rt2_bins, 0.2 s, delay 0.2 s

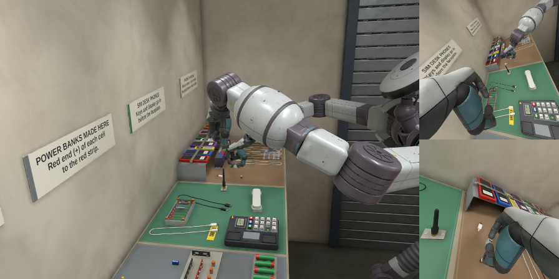R 824 -324 72, 0 -1 -100, 89 -46 1, 5, tips 24 40 133, 27 75 136, 9 56 79. L 799 247 385, 0 0 -100, -50 87 0, 10, tips 24 -37 133, 26 -80 136, 9 -55 93. Base. Camera 599 1330 773, 20 -93 -31, -98 -20 -4

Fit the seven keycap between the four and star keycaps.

0 113 171 139 128 127 171 255 128 128 128 128 128 128 128 128 128 128 128 128 128 128 128 234 128 128 128 128 128 128 128 128 128 128 128 128
